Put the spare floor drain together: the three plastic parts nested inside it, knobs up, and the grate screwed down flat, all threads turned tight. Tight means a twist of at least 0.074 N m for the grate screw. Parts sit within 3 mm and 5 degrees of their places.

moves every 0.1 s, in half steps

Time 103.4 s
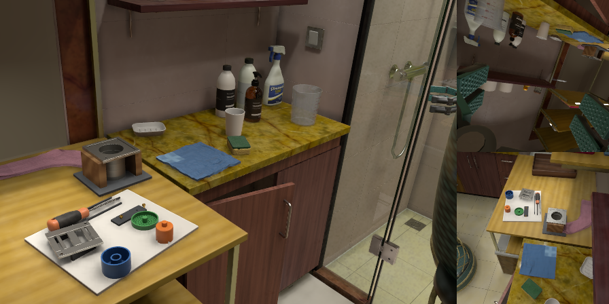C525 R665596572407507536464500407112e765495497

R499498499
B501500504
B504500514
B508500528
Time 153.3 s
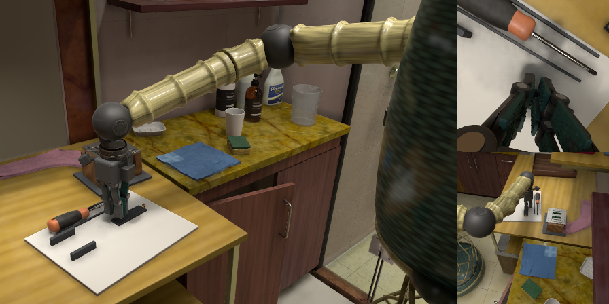C525 R439648474498600501540500592008e537555536

R492448514500496500500
R486432530500490500500
R475428553500482500500
R466434569499476499500
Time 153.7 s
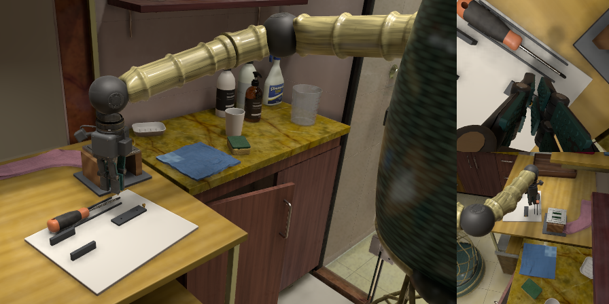C525 R435634482498600501531500595008e538548539

R459442579499474499500
R458448584500472500500e500476506
R460458588503472500500e500484503
R460464588501474501500
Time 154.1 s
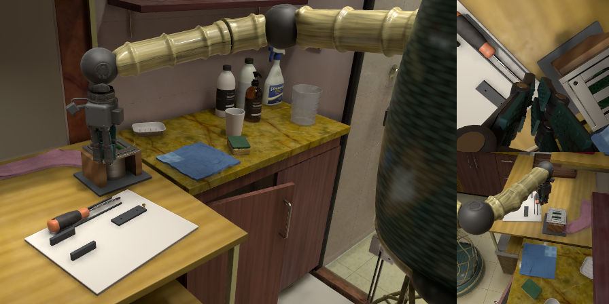C525 R428625498499600500513500599008e538543540

R461478581501480501500
R467498571501486501500
R479516546501492501500
R491522522
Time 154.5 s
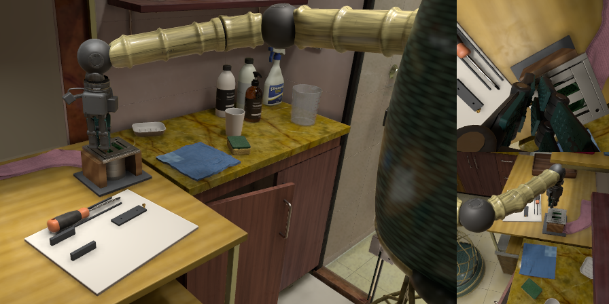C525 R420624514498600500502501600008e537543539

R497516503
hold
hold
hold
R500500500
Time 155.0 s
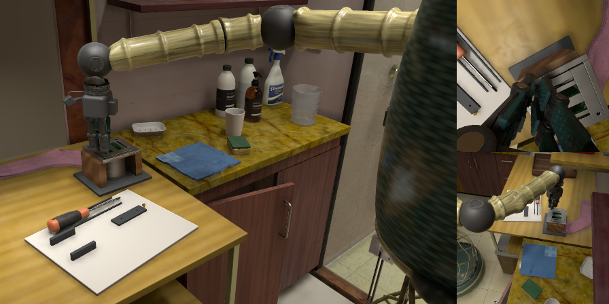C525 R420625514498600500502500600008e537543539

R499502501
R496504502
R497508500
R499510499
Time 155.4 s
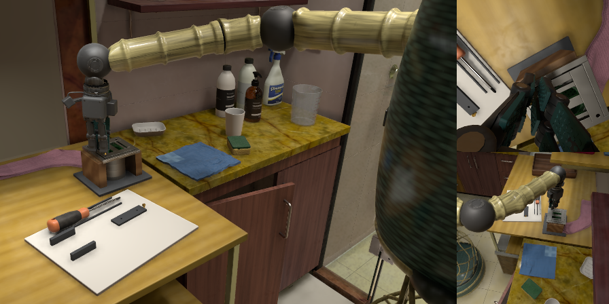C525 R420626515498600500502500600008e536544538

R500510500
R500510500
R501512499
R501510499
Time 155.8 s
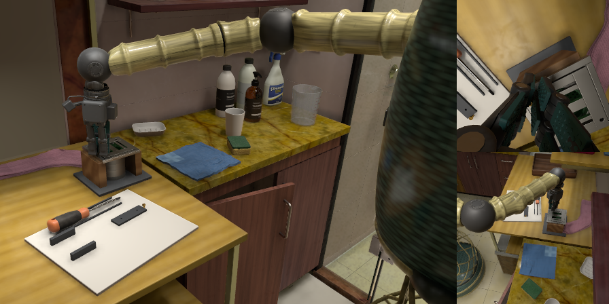C525 R419629514497600501502499600008e536545538

R500500500500500500500
hold
hold
hold
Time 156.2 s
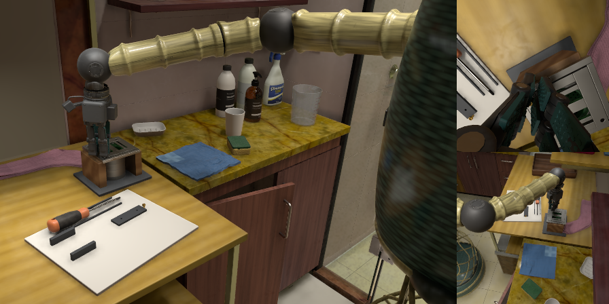C525 R419629514497600501502499600008e536545538

hold
hold
R500500503499520499500
R500500506499544499500
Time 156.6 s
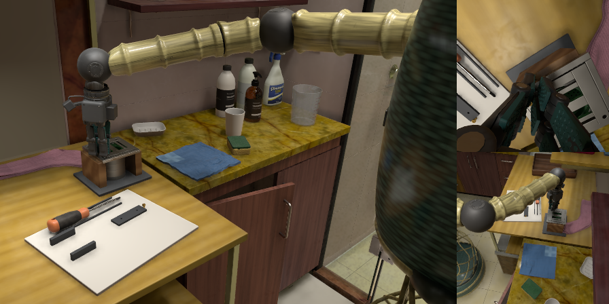C525 R419629515498600500507500600008e536545538

R503500508500570500500
R505500510500590500500
R507500510500598500500
R510500509500600500500
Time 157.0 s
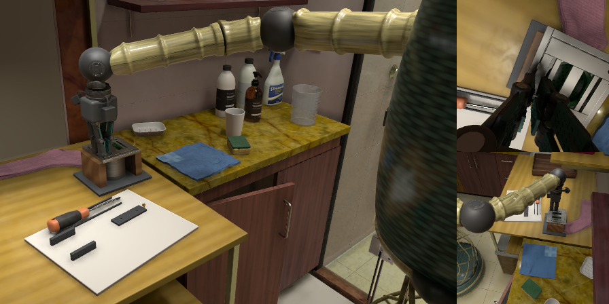C525 R421629517498600501571500571008e537545538

R512500508500602500500e507506507
R512500505500602500500
R513500504500600500500
R513500501500600500500
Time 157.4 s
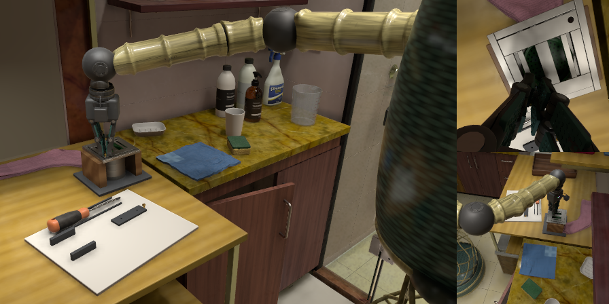C525 R423629518500600502600500503008e538545540

R513500498500600500500
R513500495500600500500
R512500492500602500500e506508505
R511500491500602500500e504510504
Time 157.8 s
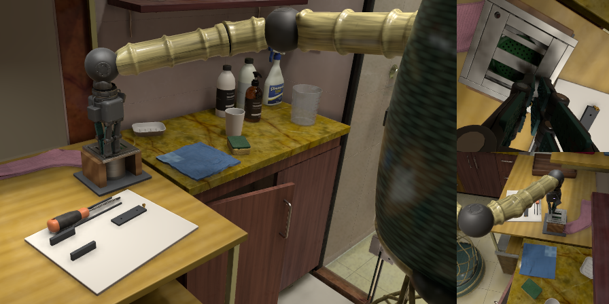C525 R426629517501600502575500434008e540545541

R509500490500600500500e503508503
R507500487500600500500
R504500487500602500500
R502500486500602500500
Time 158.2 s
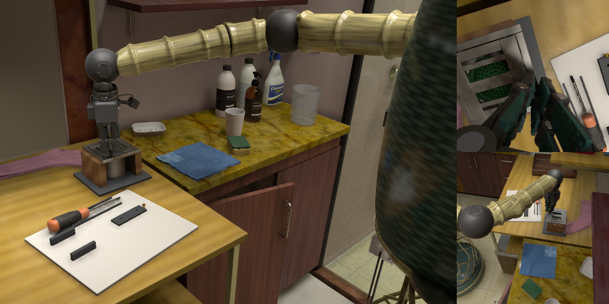C525 R427629515503600501509500400008e540546542

R499500486499600501500
R497500486499600501500e501512499
R495500487500602500500
R491500489500602500500
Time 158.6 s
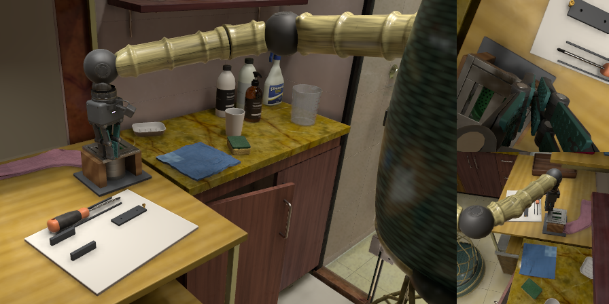C525 R426629512502600499439501421008e540548541

R490500491499600501500
R488500492499600501500
R487500496500604500500
R486500498500606500500e494512492
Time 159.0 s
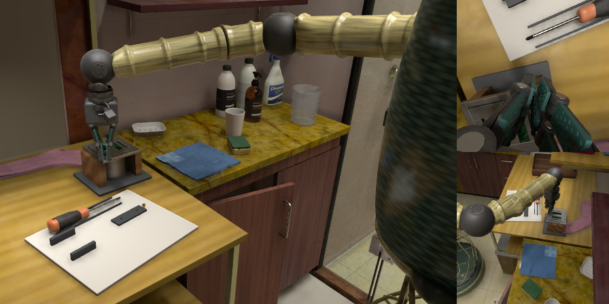C525 R424629511501600498401501485008e538548539

R486500501501606501500
R487500502501604501500
R487500505501602501500
R489500506500598500500
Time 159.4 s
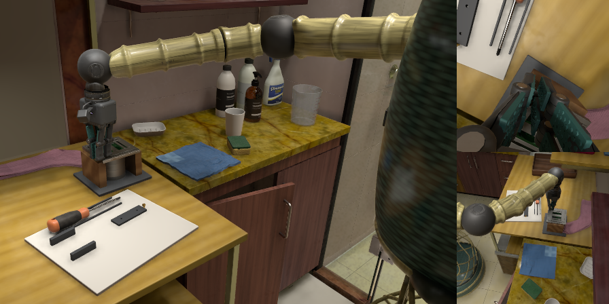C525 R421629511499600498414501551008e537549538

R492500506500580500500
R495500506501558501500
R497500503501532501500
hold
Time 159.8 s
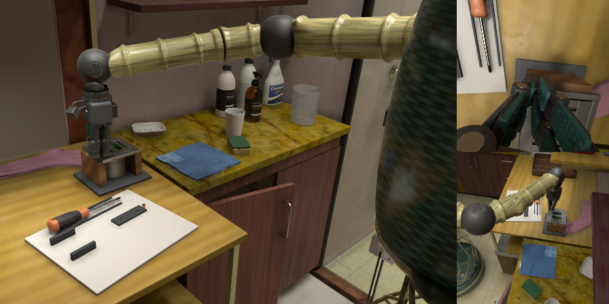C525 R420629512498600498445500583008e537549537

hold
R500498500500500500510
R500498500500496500507
R501498499500478500500e500506500
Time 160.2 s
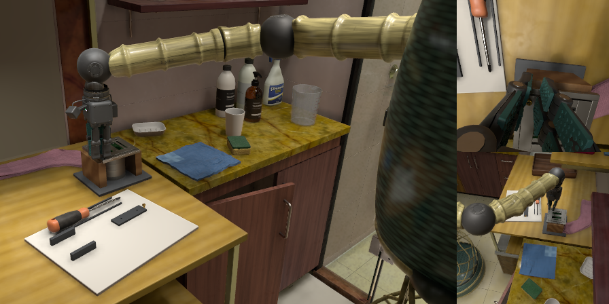C525 R420629512498600498443500582015e537549538

R503500494501456499500
R507500493500432500500
R511498491500410500500
R514500494500400500500
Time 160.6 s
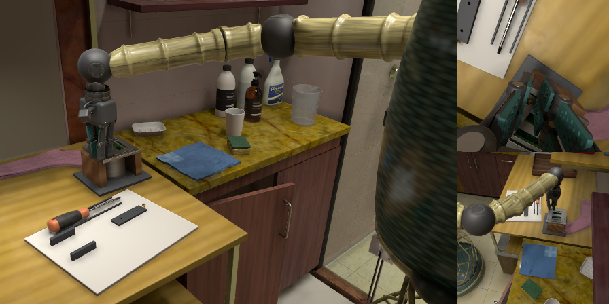C525 R421629511499600498412500548015e537549538

R513500495500396500500
R513498498500394500500e509498508
R513498501500394500500e509500508
R513500504500396500500e509498508
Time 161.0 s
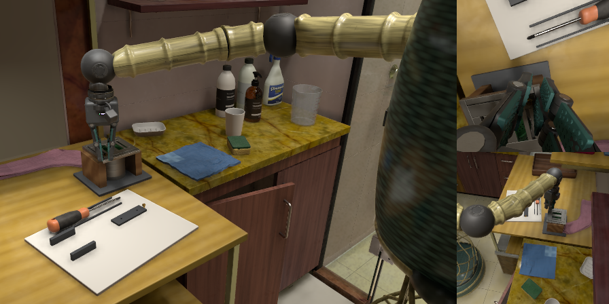C525 R425629511501600498407500463015e539548540

R513500507500398500500e505498507
R512500508500398500500
R509500508501398499500
R506498511501400499500
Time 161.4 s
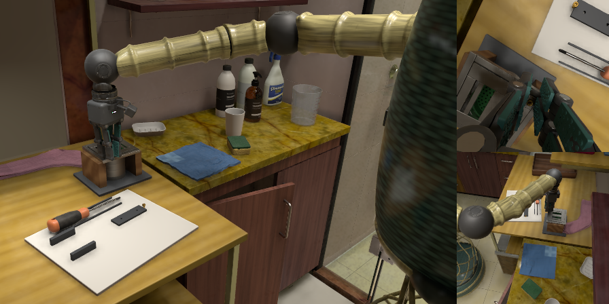C525 R427629513502600500458501409015e540547541

R502498513499400499500
R501498514499398499500
R499500513500398500500e501500501
R498500511500400500500e500502500
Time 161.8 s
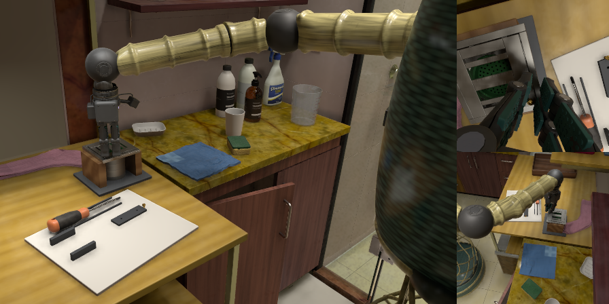C525 R427629516502600501532500405015e540546542

R496500510500400500500e500500500
R492498509500398500500
R490500507500398500500
R489500506500400500500
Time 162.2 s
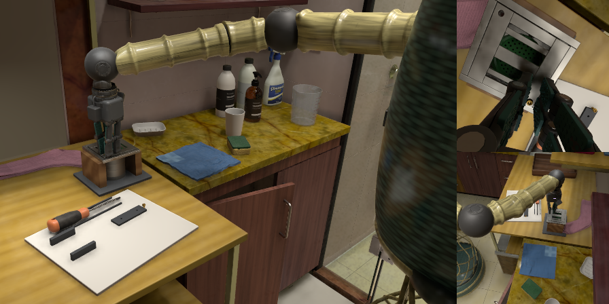C525 R425629518501600502588500453015e540545541

R487500505500400500500
R487498502500398500500
R487498499500398500500e491506492
R486498498500400500500
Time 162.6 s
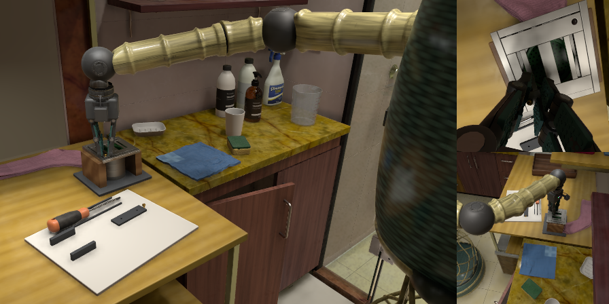C525 R422628518500600502597500526015e538545540

R488500495500400500500
R491500492501400501500
R491500489501398501500
R492500488500400500500
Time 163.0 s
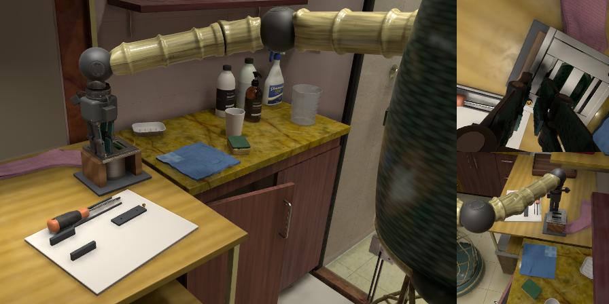C525 R420629517498600501561500580015e537545538

R494500486500402500500
R497498489500420500500
R498498493500442500500
R500500497500470500500
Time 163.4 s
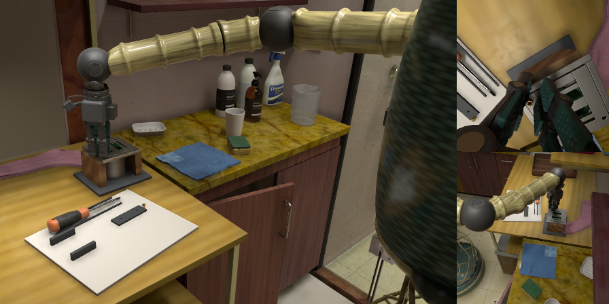C525 R419628514498600500503500600015e536544537

hold
hold
R500498500500500500500
hold
hold
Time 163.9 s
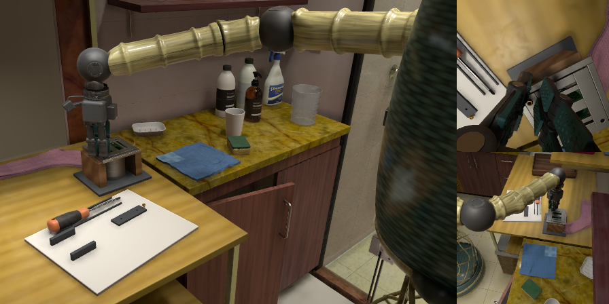C525 R419629514498600500501500600015e536544537

hold
R501500501500500500485
Re501508501
R500498500
hold
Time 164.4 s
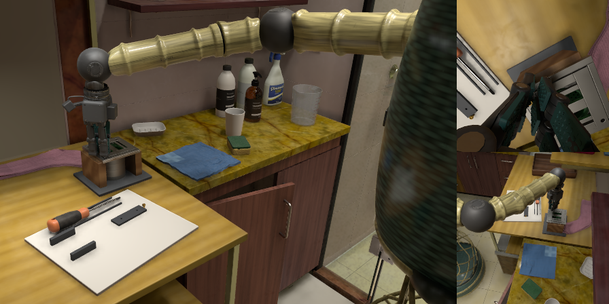C525 R420629514498600500501500600008e536545538

R499498501500504500500
R500498503501520499500
R500498506501542499500
R502498510500570500500
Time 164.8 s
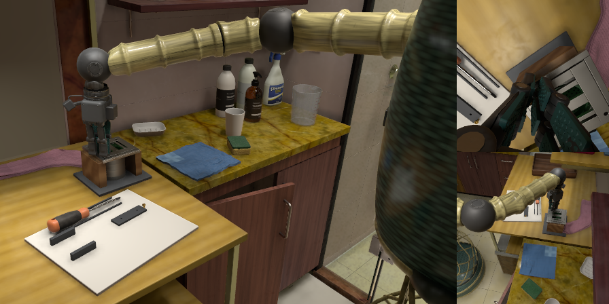C525 R420629515498600500512500599008e536545537

R503498511501590501500
R508498512501598501500
R509498511500600500500e507504507
R510498509500602500500
